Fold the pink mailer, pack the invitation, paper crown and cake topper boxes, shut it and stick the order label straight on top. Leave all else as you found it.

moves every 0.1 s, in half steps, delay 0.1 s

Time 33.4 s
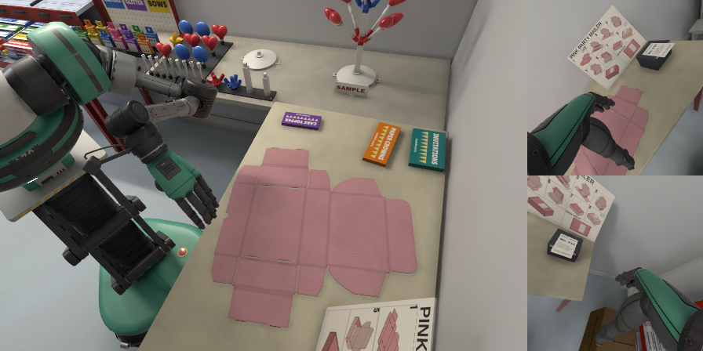C553 R376630237499600500574501433096t515488623i521606624m504606625r487607622l472604602e279611263 L441643336500600501426499567096t515512623i521394624m504394625r488393622l472396602e436637425

hold
R500492500e497490501 L500492500
R499476502e496470503 L499476502e491488495
R499456502498500499500e494452503 L499458502498500499500e483478493
R497446501e495444504 L499448502e483470490
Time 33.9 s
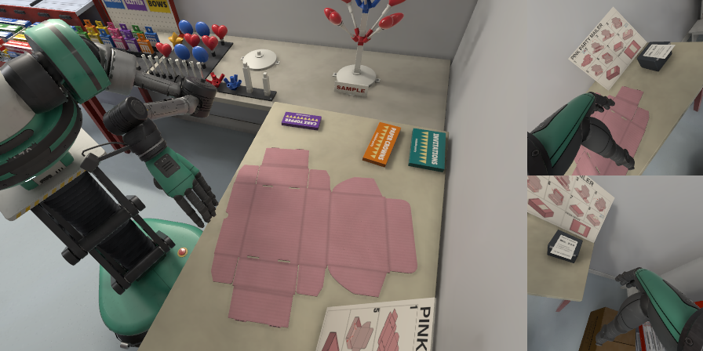C553 R376625237499600500574501433096t515488623i521606624m504606625r487607622l472604602e278606263 L441639336500600500426500567096t515512623i521394624m504394625r487393622l472396602e434635424

R497446501e500446504 L497446501e485466489
R500454500e500450504 L500454500e484466491
R503470499e499454506 L501468498e480470498
R503488499502500501500e497466505 L503488499502500501500e481482501
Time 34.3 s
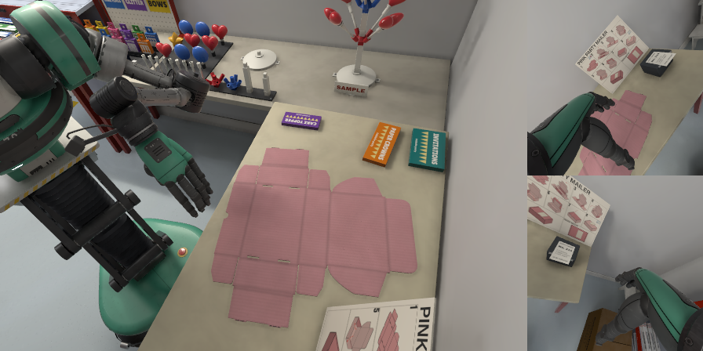C553 R376616237499600500574500433096t515488623i521606624m504606625r487607622l472604602e278596264 L440629336500600500426500567096t515512623i521394624m504394625r488393622l472396602e431628423

Le488496500
hold
hold
hold
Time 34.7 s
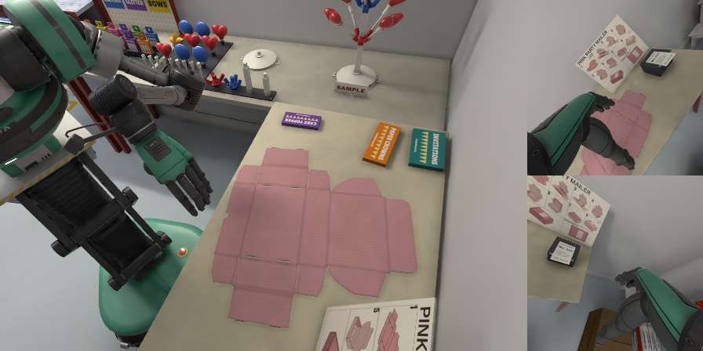C553 R376616237499600501574501433096t515488623i521606624m504606625r487607622l472604602e278594264 L441629336499600501426499567096t515512623i521394624m504394625r488393622l472396602e430628423

hold
B502502503
B507509513
B515520528
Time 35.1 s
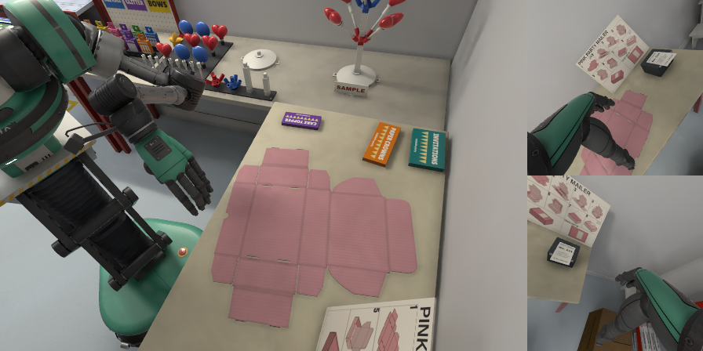C553 R378616238500600501575501433096t515488623i521606624m504606625r487607622l472604602e281594264 L442629338500600501425499566096t515512623i521394624m504394625r488393622l472396602e431628424

B524531543
B530541555
B534547564
B536550568
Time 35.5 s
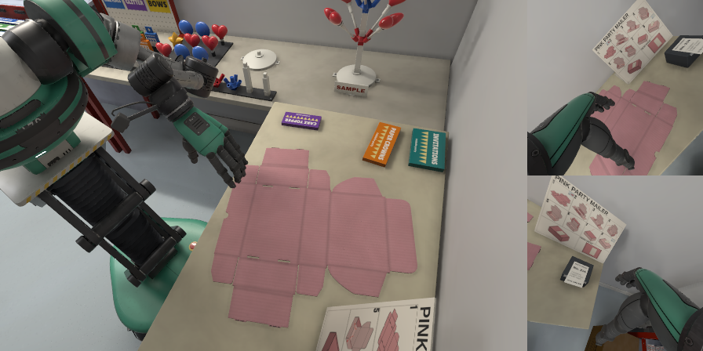C553 R417616250499600501583501445096t515488623i521606624m504606625r487607622l472604602e316594262 L466629358499600501416499555096t515512623i521394624m504394625r488393622l472396602e441628442

B535549567
B532545561
B527538552
B521528540
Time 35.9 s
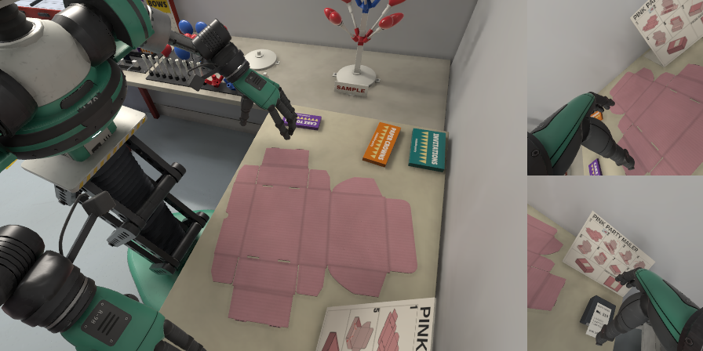C553 R461616273498600500592501460096t515488623i521606624m504606625r487607622l472604602e358594266 L490629387499600500408499539096t515512623i521394624m504394625r487393622l472396602e451628465

B513517525
hold
hold
hold
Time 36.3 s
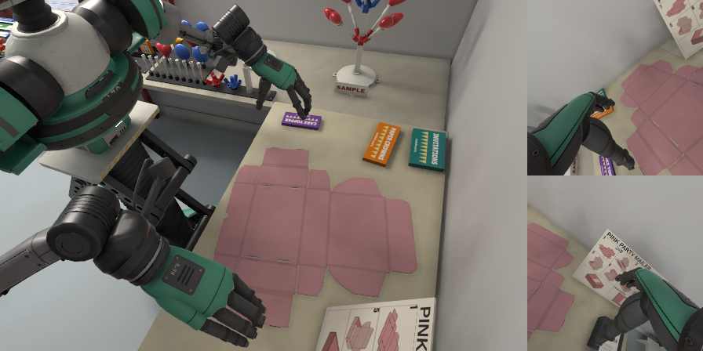C553 R470616279499600500593501464096t515488623i521606624m504606625r487607622l472604602e369594268 L494629395499600500406499535096t515512623i521394624m504394625r488393622l472396602e452628471

hold
hold
hold
hold
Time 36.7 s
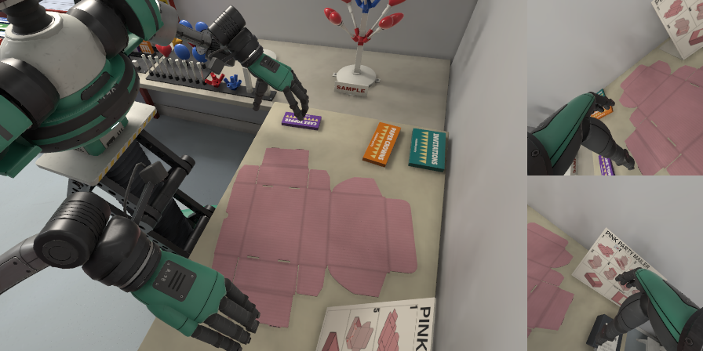C553 R470616279499600500593501464096t515488623i521606624m504606625r487607622l472604602e368594268 L494629394499600500406499535096t515512623i521394624m504394625r487393622l472396602e452628471

hold
hold
hold
hold
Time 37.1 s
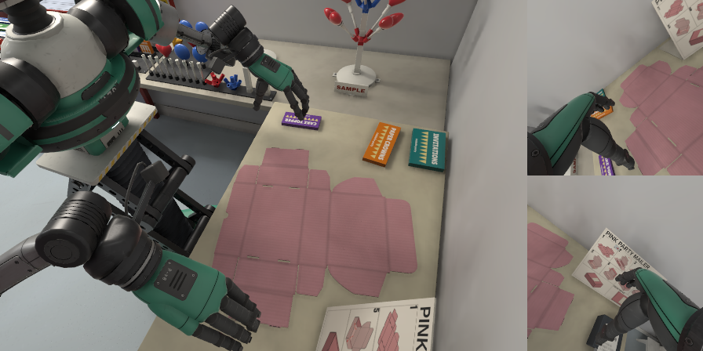C553 R469616278499600500593501464096t515488623i521606624m504606625r487607622l472604602e368594268 L494629394499600501406499535096t515512623i521394624m504394625r488393622l472396602e452628471

R503500504
R502502508504498500500
R505508519511496497500
R507512532518496496500
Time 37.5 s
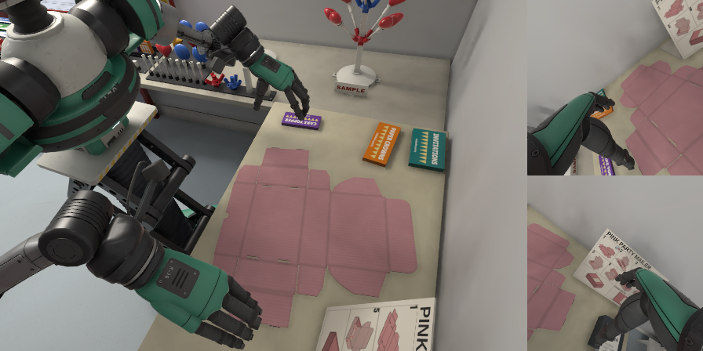C553 R470616280499600503594502465096t515488623i521606624m504606625r487607622l472604602e369594268 L494629394499600500406499535096t515512623i521394624m504394625r488393622l472396602e452628471

R509514544524496495500e496500500
R513516555531494494500e500496500
R515516568538494494500e496502500
R514514577547494494500e497504501
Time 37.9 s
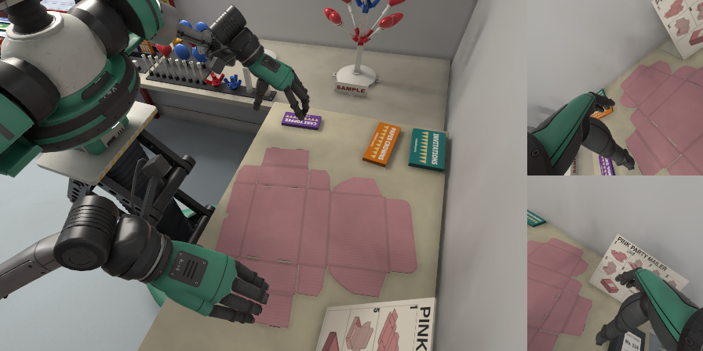C553 R473620292502597524595505469096t515488623i521606624m504606625r487607622l472604602e368594268 L494629394499600500406499535096t515512623i521394624m504394625r488393622l472396602e452628471

R514510586554496494500e497504501
R513504587561500493500e497502501
R513496592569504495500e493508501
R514486588577510497500e495508502
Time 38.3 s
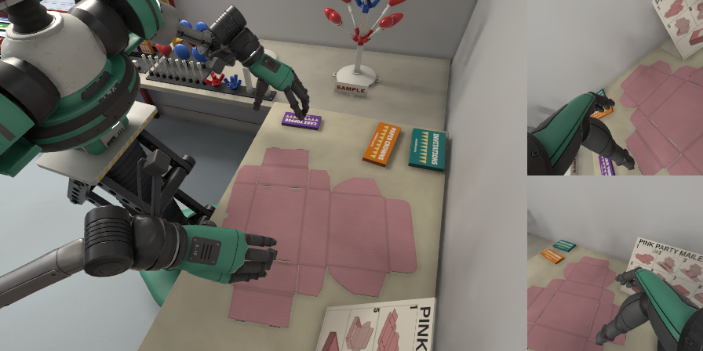C553 R475620311506580560596513474096t515488623i521606624m504606625r487607622l472604602e368595268 L494629394499600501406499535096t515512623i521394624m504394625r488393622l472396602e452628471

R516476582582514500500e495508502
R519468568588520503500e495506502
R524464550595528507500e493508501
R531462527598536514500e495508502
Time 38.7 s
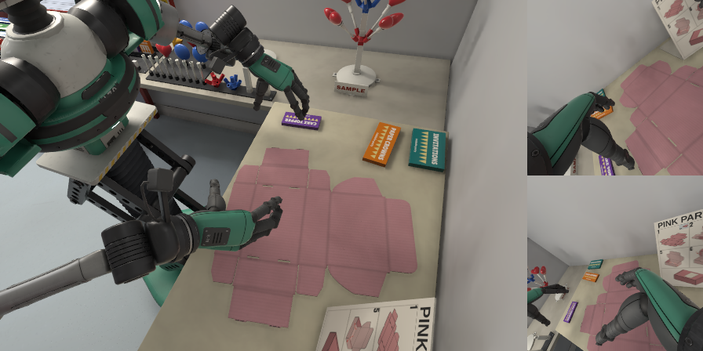C553 R480612327515532593591532474096t515488623i521606624m504606625r487607622l472604602e367597269 L494629394499600500406499535096t515512623i521394624m504394625r488393622l472396602e452628471

R537470500599542519500e492510502
R542482473601550525500e492508502
R547506446601558532500e492510502
R552516419614566539500e498514503
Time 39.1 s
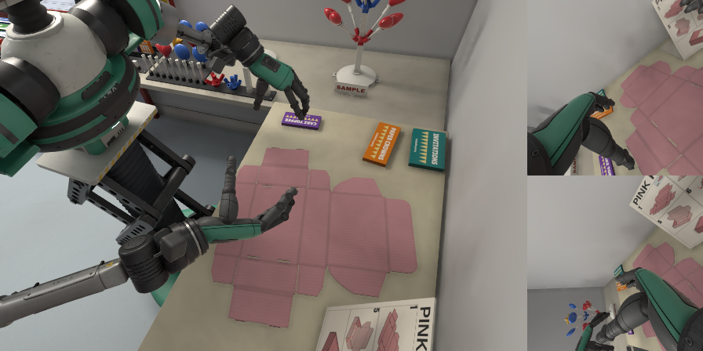C553 R489607322547473584574564479096t515488623i521606624m504606625r487607622l472604602e366599269 L494629394499600500406499535096t515512623i521394624m504394625r488393622l472396602e452628471

R558526393634574548500
R551550377650582552500
R529590374653586554500e511526509
R499630387651590553500e511524509
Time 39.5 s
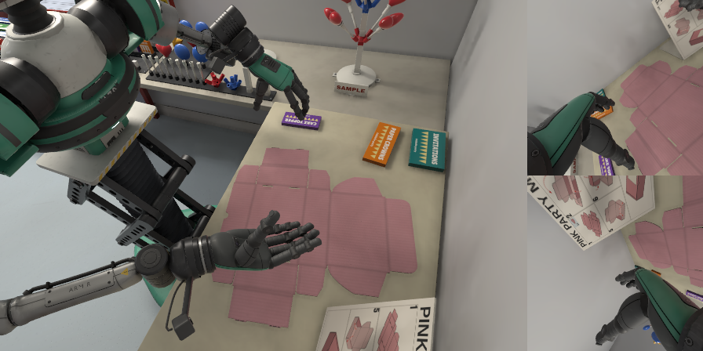C553 R501616296589454501544586524096t515488623i521606624m504606625r487607622l472604602e367603270 L494629394499600500406499535096t515512623i521394624m504394625r488393622l472396602e452628471

R482630419642584545500e516524509
R481598457627574530500e521526512
R493562484613564515500e528522511
R501544503603560508500e535516511
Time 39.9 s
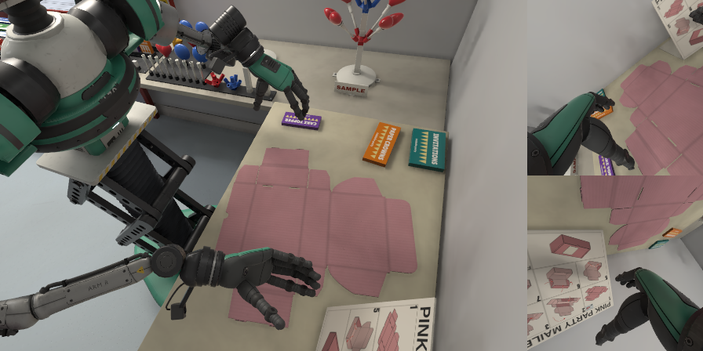C553 R497639282576508435552554567096t515488623i521606624m504606625r487607622l472604602e371608273 L494629394499600500406499535096t515512623i521394624m504394625r488393622l472396602e452628471

R503544515596558508500e540516511
R501540526592556508500e539514513
R500536532586556507500e539510513
R499530538580556508500e534508512
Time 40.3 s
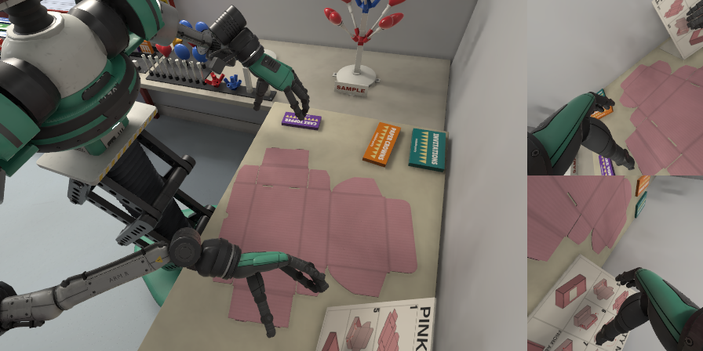C553 R497650286545557431577514562096t515488623i521606624m504606625r487607622l472604602e378611275 L494629394499600500406499535096t515512623i521394624m504394625r488393622l472396602e452628471

R497528542575554510500e534508512
R498522545569552509500e530508512
R497520546561550509500e528506511
R497514546555546508500e526504510
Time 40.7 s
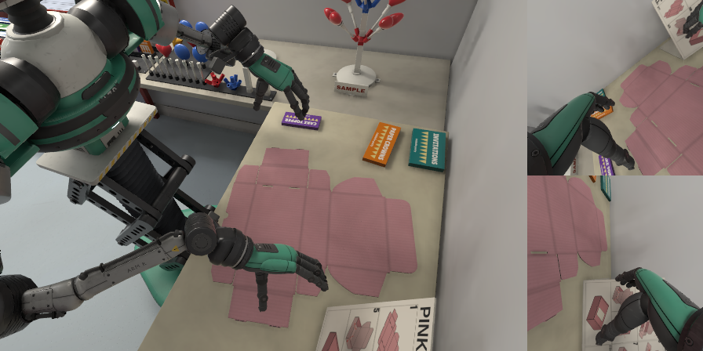C553 R495656296518588455595497532096t515488623i521606624m504606625r487607622l472604602e385612278 L494629394499600501406499535096t515512623i521394624m504394625r488393622l472396602e452628471

R496510544550542510500e526502510
R496508539544540511500e522504510
R498504536538536510500e522502510
R497500533532532509500e518502508
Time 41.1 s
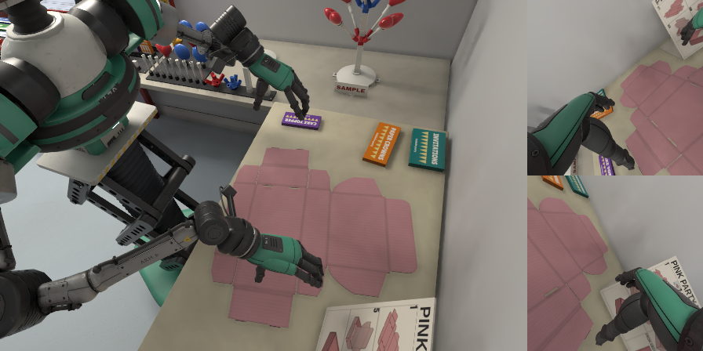C553 R494658305502598482600498503096t515488623i521606624m504606625r487607622l472604602e390613280 L494629394499600501406499535096t515512623i521394624m504394625r488393622l472396602e452628471

R498500529526526508500e514502508
R498500524521522507500e512502507
R499500518518516505500e509500505
R498500512511512504500e505500503
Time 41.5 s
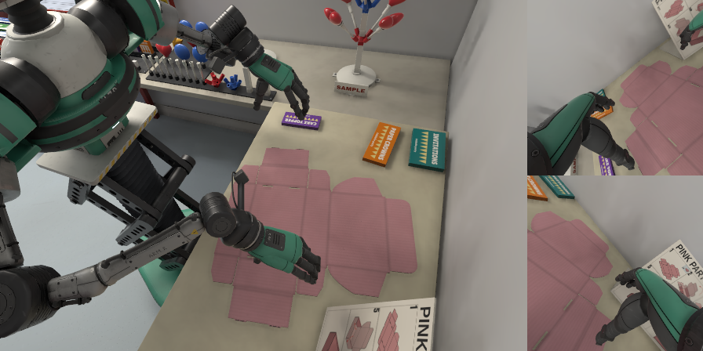C553 R493658311496600498599504487096t515488623i521606624m504606625r487607622l472604602e392613281 L494629394499600500406499535096t515512623i521394624m504394625r488393622l472396602e452628471

R499498506
R501498503502502501500
hold
hold
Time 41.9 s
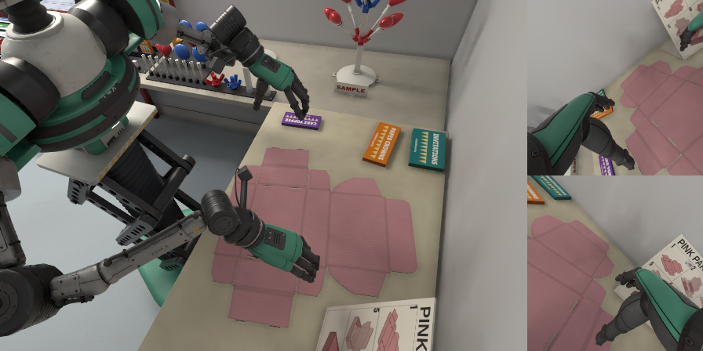C553 R493658312495600501599506484096t515488623i521606624m504606625r487607622l472604602e393613281 L494629394499600500406499535096t515512623i521394624m504394625r487393622l472396602e452628471

hold
Lm500501500
Li498500500m500515500r500508501l500501501
Li496500500m500547485r500538496l502520507
Li495500500m501555465r502563471l505552499
Lm502542453r502554450l507563471
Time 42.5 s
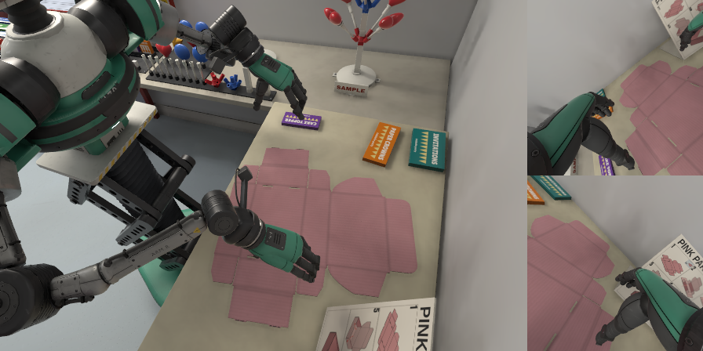C553 R493658312495600501599505484096t515488623i521606624m504606625r487607622l472604602e393613281 L494629394499600500406499535081t515512623i517394624m504439611r487433616l474420609e452628471

Li498500500m502518464r502527451l505542452
Lr501505473
Ll500500484
Lr500499497l501500497
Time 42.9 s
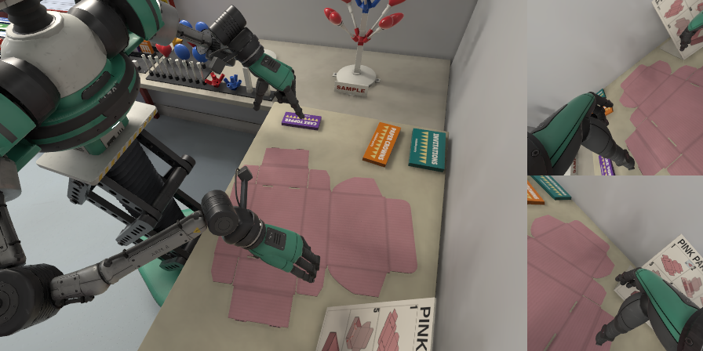C553 R493658312495600501599505484096t515488623i521606624m504606625r487607622l472604602e393613281 L494629394499600500406499535072t515512623i516395624m506457575r490460568l478462562e452628471

Rm500499500 Lr500500498l501500498
Ri498500500m500485500r500492501l500499501 Lr500500499
Ri496500500m500453485r500462496l502480507
Ri495500500m501445465r502437471l505448498 Ll500499499
Rm502458453r502446450l507438471
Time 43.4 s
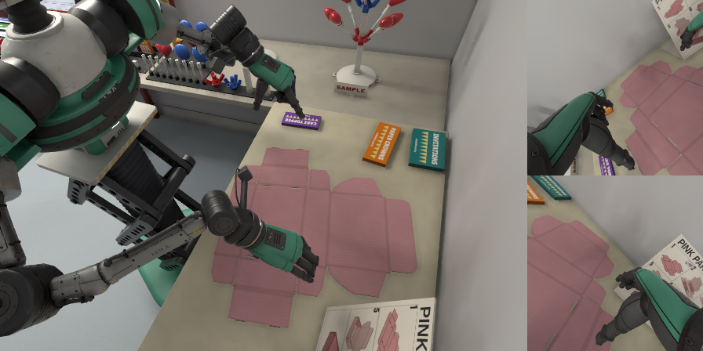C553 R493658312495600501599505484086t515488623i518605624m504573619r487581621l473592607e393613281 L494629394499600500406499535072t515512623i515394624m506457575r490460566l479462561e452628471

Ri498500500m502482464r502473451l505459452
Rr501495473
Rl500500485
Rr500501497l501500498
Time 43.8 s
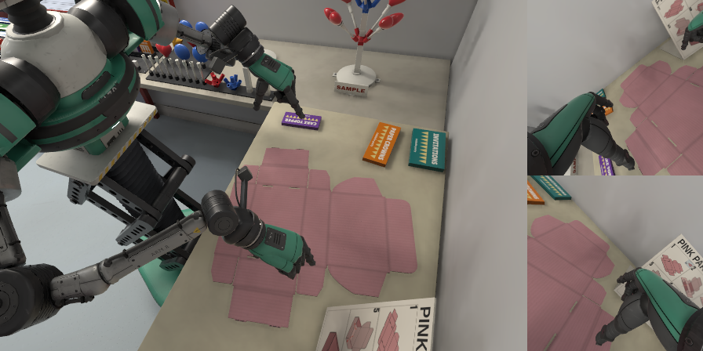C553 R493658312495600501599505484071t515488623i516605624m506544575r490540568l478539563e393613281 L494629394499600500406499535072t515512623i515394624m506457575r490460566l479461560e452628471

R504506500t500505501i500495501r500501498l501500497 L508514498500498500500t500495501i500505501
R513518498t500511501i500489501 L522540494500494500500t500489502i500510502
R521530496t500512501i500489501 L534564492501492503500t500488501i500511501
R525534496t500511500i500488496l500500499 L539572492501492503500t500489500i500513496
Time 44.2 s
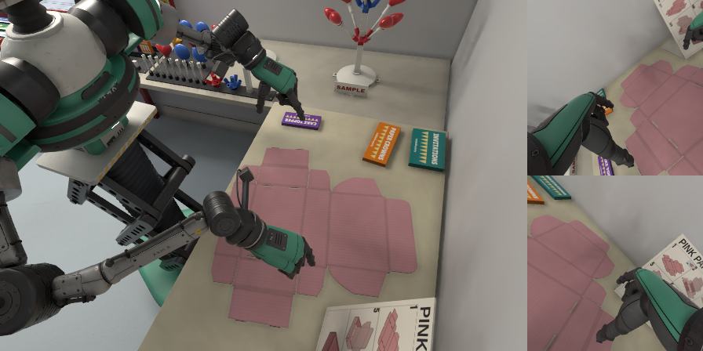C553 R494661312495600501599505484059t515496624i516597625m506543575r490540566l479539560e394614283 L496634394499600501406499533060t515505625i516402625m506457575r490460566l479461560e450629471

R524534498t500510494i500487487 L539570492499492502500t500490494i500511491
R524532498t500512487i500491491 L537570491499490502500t500489487i500509489
R523532497t500506491i500496493 L537570491499490502500t500493490
R523532497t500502494i500498495 L537570491500490500500t500498494i500504493
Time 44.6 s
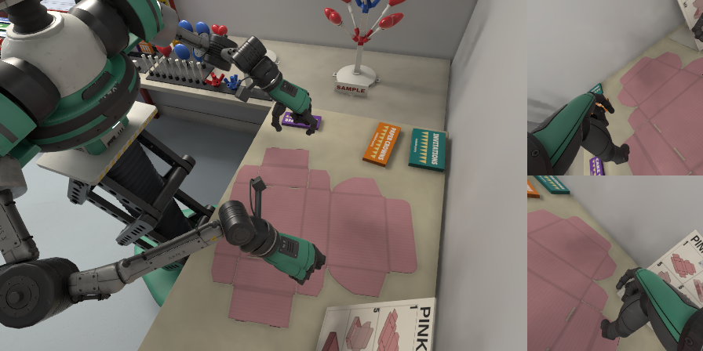C553 R500668311494600501599506484037t516511616i516582615m506543575r490540566l479539560e398617286 L504649392497600501404497527038t516490616i516417616m506457575r490460566l479461560e448632469

R524532495t500501498i500499498 L539570492500490500500t500498496i500501500
R523534497t500506497i500496499m500500498r500500499l500500499 L540570490500492500500t500494496i500503500m500500498r500499499l500500499
R521534496t500502499i500499501m500500499r500499500l501500500 L539570492499492502500t500498496i500500498m500500499r500499500
R518536496t500504499i500495499m500500498r500500499l500500499 L539568492500490500500t500498500i500503498
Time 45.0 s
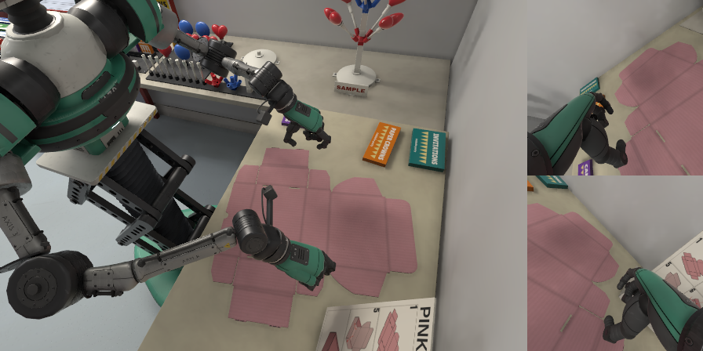C553 R504674310494600501599506484032t516514612i516579612m506543574r490540565l479539559e401618290 L512663390496600501402496521032t516485611i516420613m506457574r490460566l479461559e447635466

R518534496t500506499i501493498m500500497r500500497l500500497 L537568491500492500500t500496501i500505498m500500498r500500498l500500498
R518536496t500508499i501493498l501500497 L537570491500494500500t500501499i500499499m500500501r500501500l500500501
R519536499t500505499m500500497r500500497l501501497 L538570494t500502499
R517536498t500494498i499507500m500500503r500500502l500500502 L538572494r500500501
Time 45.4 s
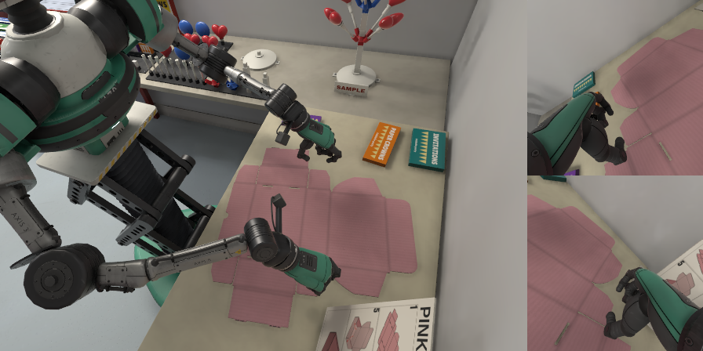C553 R508682309494600501599506484022t515521611i517572610m506543571r490540563l479539557e405620294 L519678389494600501402494516030t516484610i516422610m506457573r490460565l478461559e447637460

R514528499m500500504r500500502 L528556495
Ri499507500l500500503 L515528497
Rr500500502l500500502 Le505496503
R498498499
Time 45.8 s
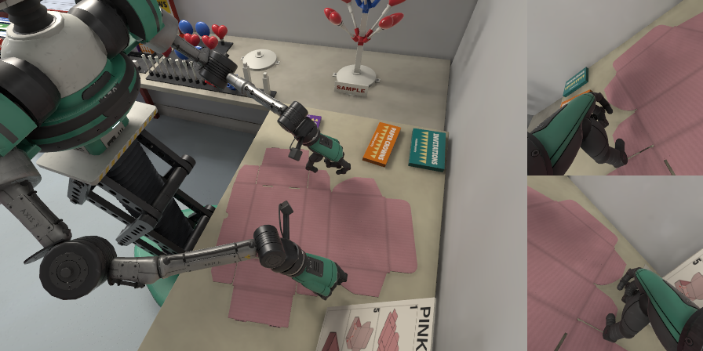C553 R510686309494600501599506484032t515514609i515580611m506543574r490540564l479539559e407621296 L524687388495600501402494516033t516486610i516420610m506457574r490460566l478461560e448637457

hold
R500502500 L497502501
R501516498 L499516502
R499532497 L502532501
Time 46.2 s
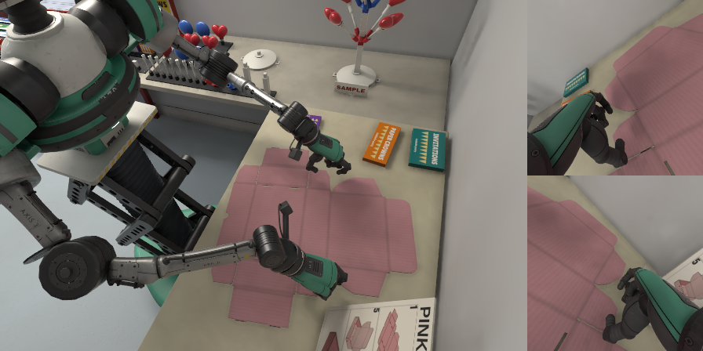C553 R510687309495600501599505484033t515514609i515580610m506543574r490540566l478539560e407621297 L524687388495600501401495516033t516486610i516420610m506457574r490460566l478461560e448637458

R498538499 L500538500
R498534499 L500534500
R500520500 L500520500
hold
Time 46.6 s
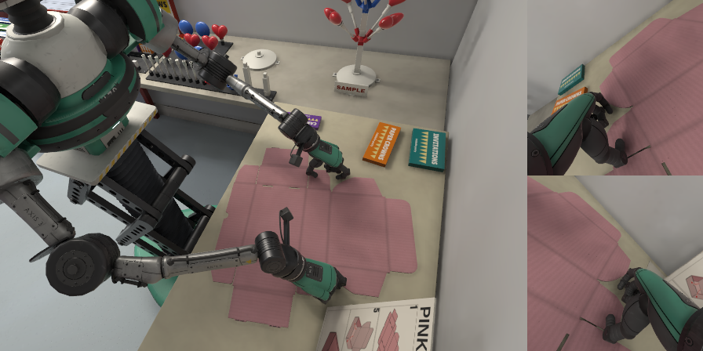C553 R510693309495600501599505484033t515514609i515580610m506543574r490540566l478539560e407623299 L524694388495600501401495516033t515486609i516420610m506457574r490460566l478461560e447638456

R500504500500500500500
R500504500
Li499500501
R495504504t500499501i500501501e497498494 L497506501t500501501
R490504513e493500492 L492506502
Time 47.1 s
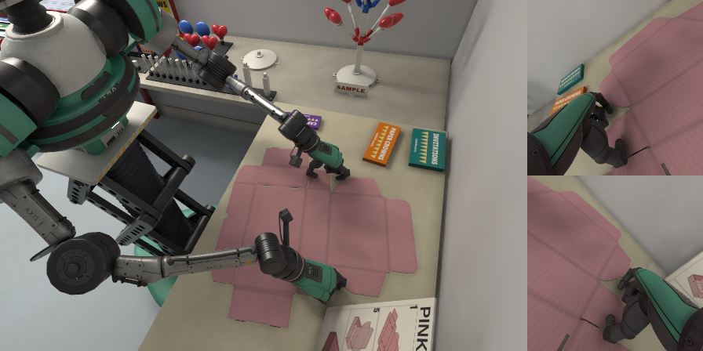C553 R510693309495600501599505484033t515514609i515580610m506543574r490540566l478539560e407623299 L524694388495600501401495516033t515486609i515420610m506457574r490460566l478461560e447638456

R489504524e491504495 L489506503
R490504534e495506504
R482504536500504500500e490510501 L490506506502502501500
R465504533500510500500e475514491 L483506509502508501500t500502500i500501500
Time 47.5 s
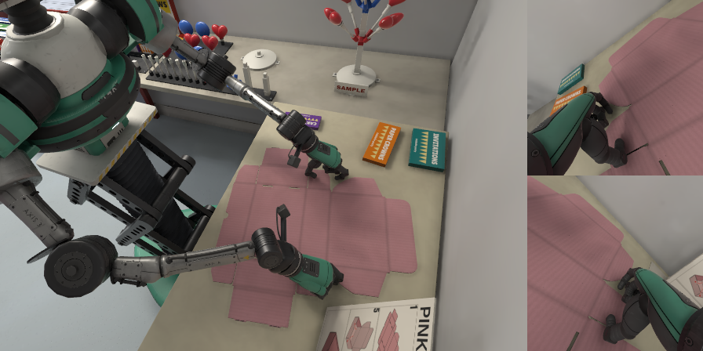C553 R509693313496600501599504484033t515513609i515581611m506543574r490540566l478539560e406624298 L523694388495600501401495516033t515486609i515419611m506457574r490460566l478461560e446638457

R450504527500514500500 L477506512502514501500
R446506527502514501500 L473506512499516502500
R444506526501514503500 L473506512499516502500
R444506526501516503500i500498500 L475506511500516500500t501502501
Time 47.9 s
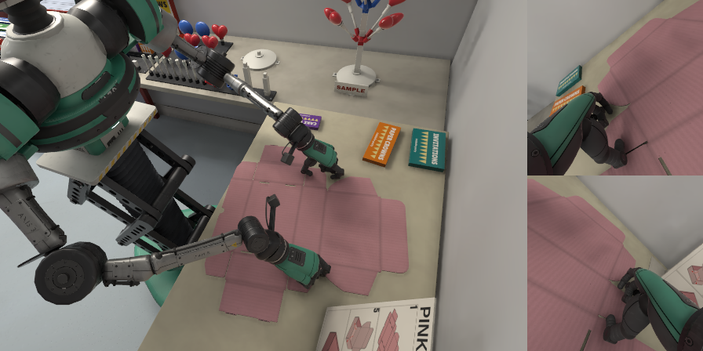C553 R500693319496600501597504475034t515514609i515582611m506543574r490540566l478539560e398627295 L519694390495600501403495525034t515487609i515420610m506457574r490460566l478461560e444638463

R443506528499516502500 L475506511502516501500
R444506526501516503500i500497500 L474506510502516501500
R455506523501512503500t501499501 L479506509501512503500
R474506513t502499500 L487506507
